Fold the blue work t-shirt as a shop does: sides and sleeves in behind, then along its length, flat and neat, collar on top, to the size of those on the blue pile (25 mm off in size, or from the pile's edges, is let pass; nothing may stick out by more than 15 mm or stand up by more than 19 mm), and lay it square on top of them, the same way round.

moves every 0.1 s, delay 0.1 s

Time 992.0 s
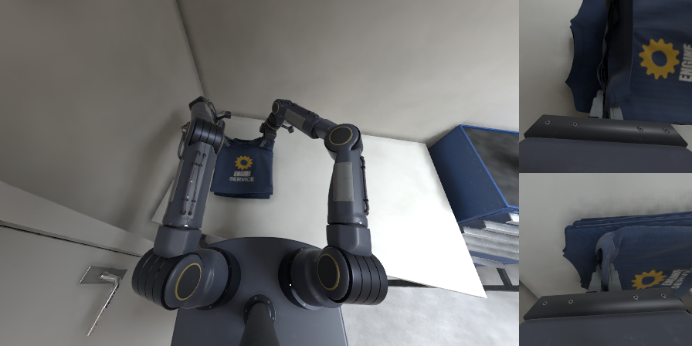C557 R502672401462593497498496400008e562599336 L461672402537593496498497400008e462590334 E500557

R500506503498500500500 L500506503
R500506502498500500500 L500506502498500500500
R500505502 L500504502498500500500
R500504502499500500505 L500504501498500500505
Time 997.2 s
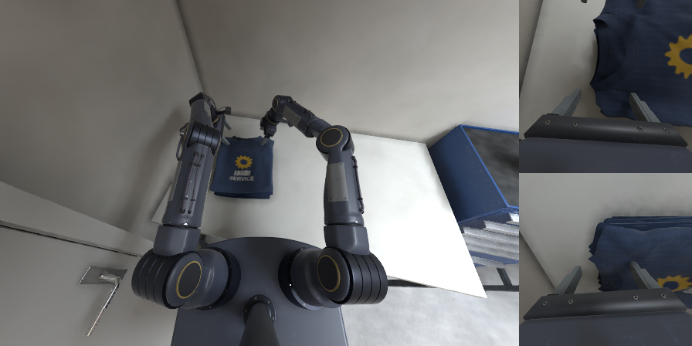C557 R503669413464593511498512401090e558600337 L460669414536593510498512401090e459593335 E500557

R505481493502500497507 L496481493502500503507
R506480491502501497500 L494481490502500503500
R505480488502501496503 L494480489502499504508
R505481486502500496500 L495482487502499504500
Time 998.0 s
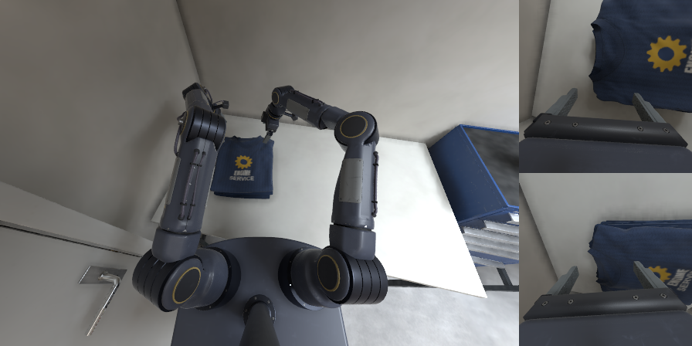C557 R506655406473595517498517402103e564583331 L456655407528595516498517402103e467576327 E500557

R502489485 L499490485500499502503
R501491486500500499500 L498491486
R501493486500500499504 L498493486500500501500
R500495488500500499500 L498495489
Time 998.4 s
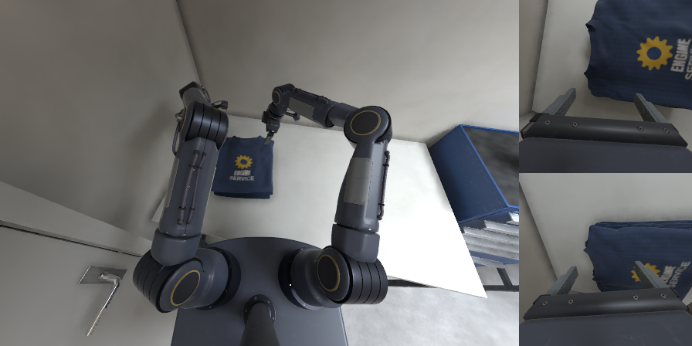C557 R507650400475595518498518402106e567577328 L455651401525595517499518402109e469569322 E500557

R500496491 L499496491
R500497495 L499497494
R500498497
hold
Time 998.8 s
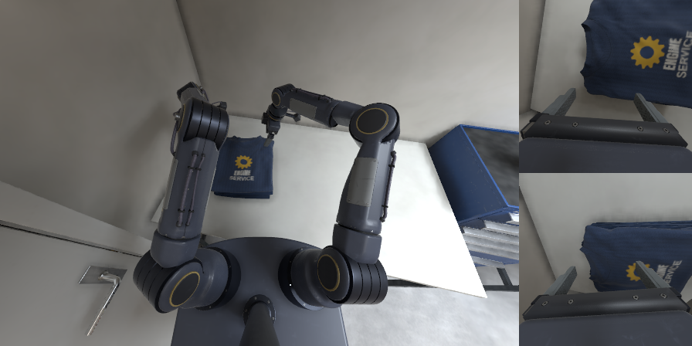C557 R507649397476595518498518402110e568574326 L455649398525595517498518402109e470566320 E500557

hold
R500499495 L500499496
R500499492 L500499492
R500498488 L500498488
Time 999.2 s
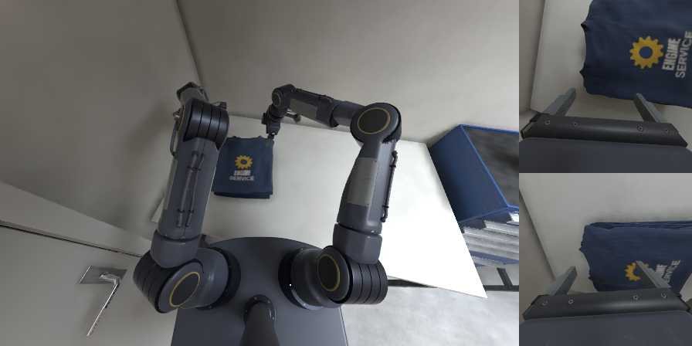C557 R507649396476595517498517402110e568574326 L455649397525595517498517402109e471566320 E500557

R500497485 L500497485
R500496483 L499497483
R499496482 L499496481
R499497480 L499497480
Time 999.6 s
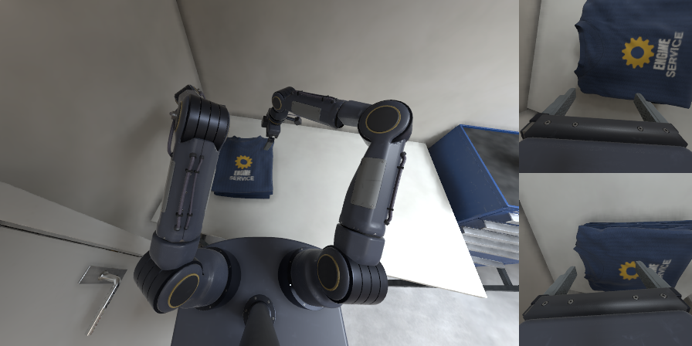C557 R507648390476595518498518402110e570570323 L455648391525595517498518402109e472562316 E500557

R500497480 L500496480
R500497480e507493493 L500497480
R499496481e506493494 L500497481
R499497482e504493494 L500497482
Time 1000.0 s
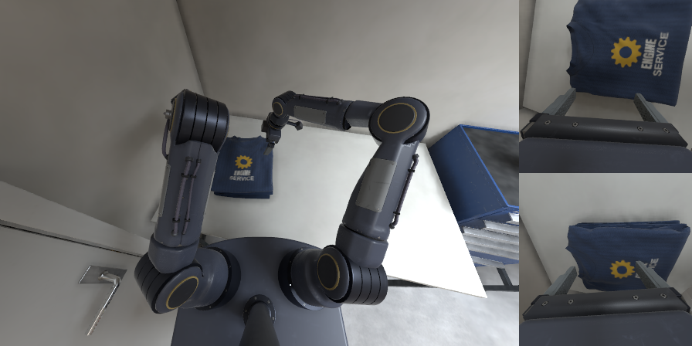C557 R507647382476595518498518402110e573566319 L455647383525595517498518402109e473557311 E500557

R500497484e503494494 L499497484
R500498486 L499497487
R500497490 L499498490
R499499494 L500499494
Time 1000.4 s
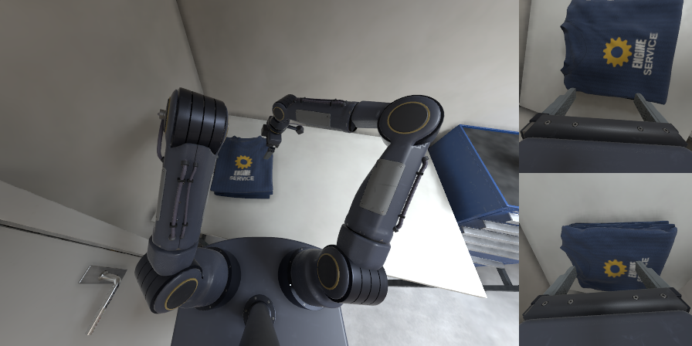C557 R507646377476595518498518402110e575563316 L454646378525595517498518402109e473553307 E500557

hold
hold
hold
hold
Le510507503
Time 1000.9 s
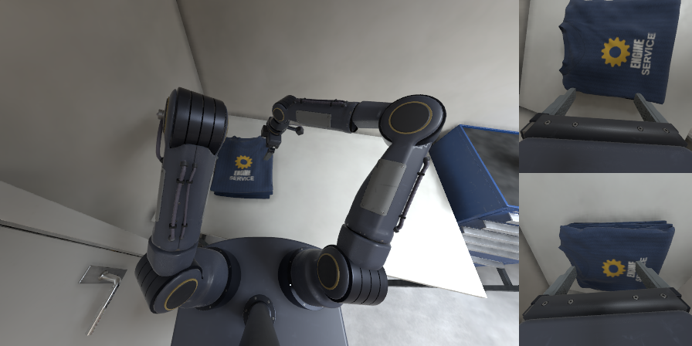C557 R507646376476595517498517402110e575562316 L454646377525595517498518402109e474553306 E500557

Le522515506
Le528521508
L500499499e529524509
R500499499 Le528527509
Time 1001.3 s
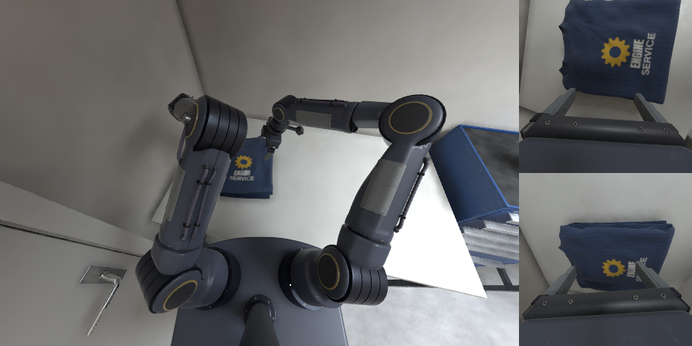C557 R507646376476595517498517402110e575562316 L454646377525595517498518402109e481558308 E500557

Le526530510
R501499497 L501499497e521525507
R502497492 L502498492e512509499
R503496487500500499500 L504496487499500501500e505495492
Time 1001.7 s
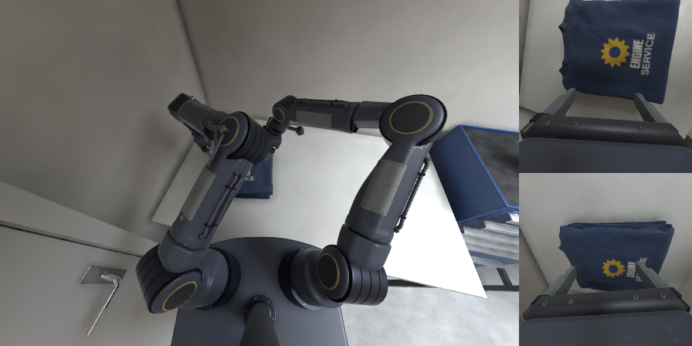C557 R507646375476595517498517402110e575562315 L455646376525595517498518402109e491569311 E500557

R504494482499500499500 L505494482e505491488
R506494479 L507494479
R508493477499500500500 L508494476
R509492474 L510492473499500500500
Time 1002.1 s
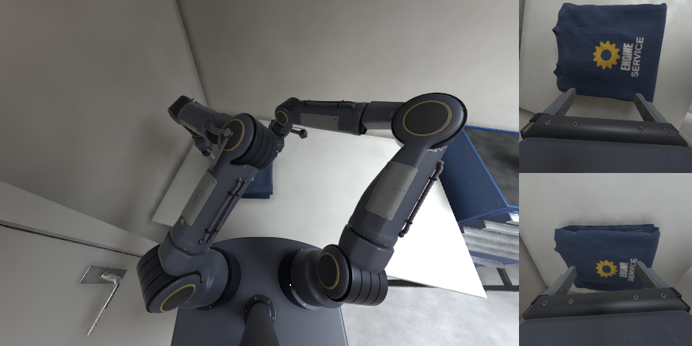C557 R510644368477596517498517401110e577558311 L457644369524596516498517401109e495566306 E500557

R510492471499500499500 L511491470498500501500
R511492469 L513492468
R511492468498500499500 L513492467e516494473
R512491467 L514492467499499500500
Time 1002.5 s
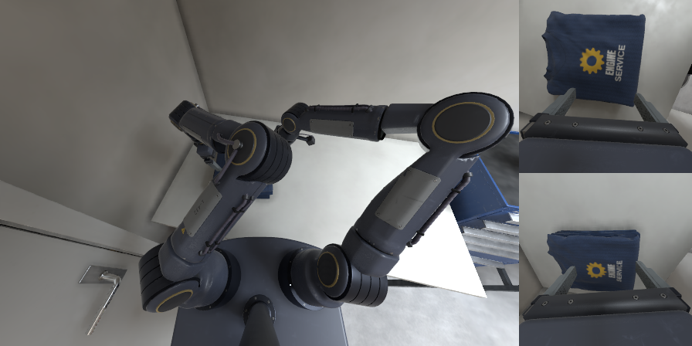C557 R514641357478596516498516401110e581552303 L462641357523596514498515401109e500561296 E500557

R514491466498499500500 L515492466498499501500
R515492466498499500500 L516492465
R515492467 L517492466498500500500
R514492468498499499500 L516492467498500500500
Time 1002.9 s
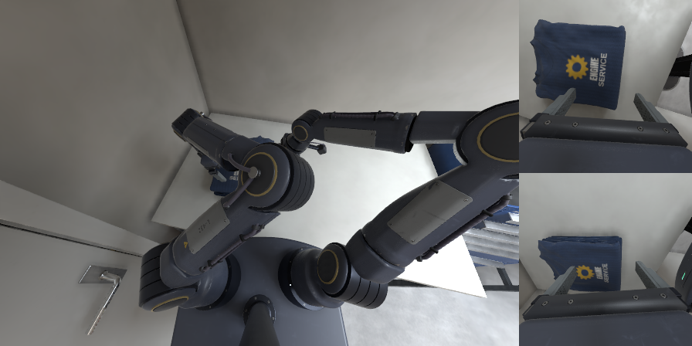C557 R520638343478597513499513401110e585546291 L469638343522597513499514401109e506559283 E500557

R515493469 L516493468498499501500e513502467
R514494471498500499500 L516494471498499501500e513505468
R514494473498500499500 L515494473e510505470
R512495476 L513495475498500500500
